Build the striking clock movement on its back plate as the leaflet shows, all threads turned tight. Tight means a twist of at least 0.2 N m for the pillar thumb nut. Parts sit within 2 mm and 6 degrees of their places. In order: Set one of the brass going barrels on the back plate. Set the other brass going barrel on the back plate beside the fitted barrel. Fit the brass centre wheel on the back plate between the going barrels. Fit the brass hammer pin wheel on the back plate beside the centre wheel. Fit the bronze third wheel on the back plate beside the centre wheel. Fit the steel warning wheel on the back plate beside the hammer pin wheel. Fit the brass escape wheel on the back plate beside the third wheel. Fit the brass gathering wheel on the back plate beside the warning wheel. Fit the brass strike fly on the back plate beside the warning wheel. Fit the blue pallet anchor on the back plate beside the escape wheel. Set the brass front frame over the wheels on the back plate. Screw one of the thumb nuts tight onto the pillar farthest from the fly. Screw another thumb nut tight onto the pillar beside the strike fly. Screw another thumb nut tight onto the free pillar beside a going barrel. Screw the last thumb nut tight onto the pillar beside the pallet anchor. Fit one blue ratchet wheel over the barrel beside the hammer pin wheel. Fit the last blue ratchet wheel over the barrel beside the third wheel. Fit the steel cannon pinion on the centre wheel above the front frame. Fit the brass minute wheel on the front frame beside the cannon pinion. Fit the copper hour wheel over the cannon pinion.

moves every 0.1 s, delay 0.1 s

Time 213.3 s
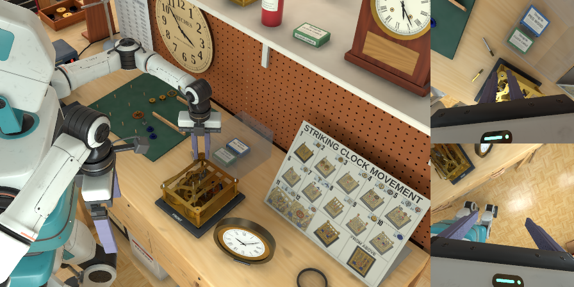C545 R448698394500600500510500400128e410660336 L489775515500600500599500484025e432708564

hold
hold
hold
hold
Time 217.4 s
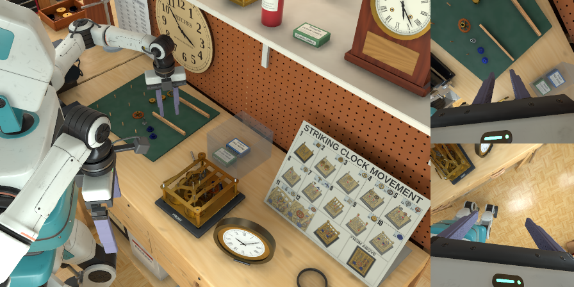C545 R448698394500600500510500400128e410660335 L459765560500600499597500525041e389705590

L474507556501469500500
L476511556501469500500
L477515556500469500500
L479521554500469500500
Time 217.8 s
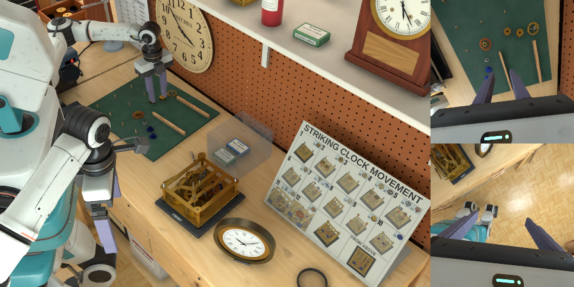C545 R448698394500600500510500400128e410660335 L447769585500600500575500566041e372705591

L481527550501470501500
L486532539501475501500
L491534527501481500500
L495530514501489499500
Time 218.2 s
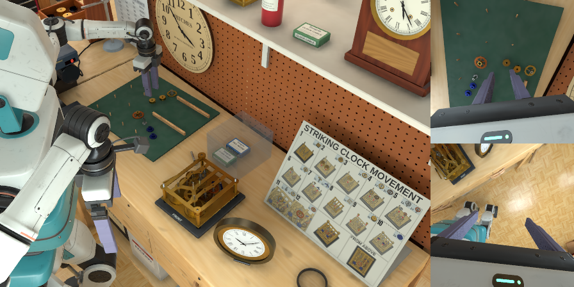C545 R448698394500600500510500400128e410660335 L439780606499600499539501592041e366704591

L498523506
L500512502
L500504500
hold
